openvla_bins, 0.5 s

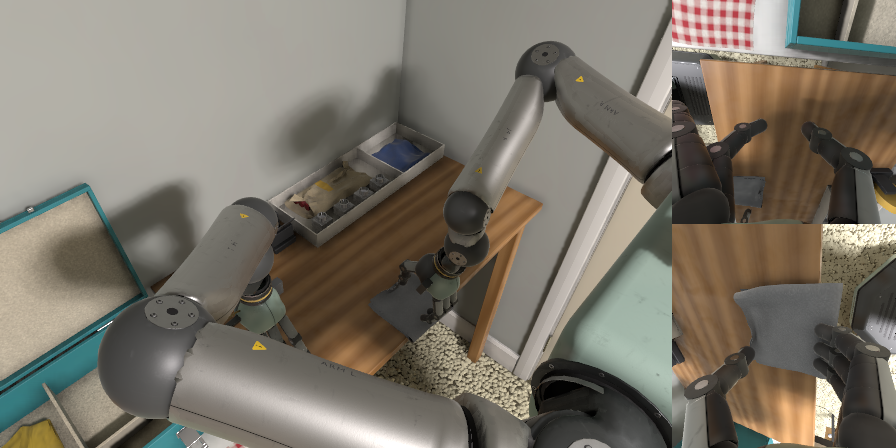R 176 153 1041, -22 50 84, 66 71 -25, 69, tips 0 -44 145, 23 43 147, 0 43 147, -23 43 147. L -134 211 894, -1 69 72, -71 -52 48, 39, tips 0 30 145, 23 -102 130, 0 -27 146, -23 -103 129. Base. Camera 886, -3 -72 -69

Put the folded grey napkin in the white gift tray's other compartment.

145 143 120 130 123 128 123 128 130 128 128 126 128 128 126 128 128 126 128 128 128 128 128 128 128 80 128 128 128 128 128 128 128 128 128 128 128 128 128 128 128
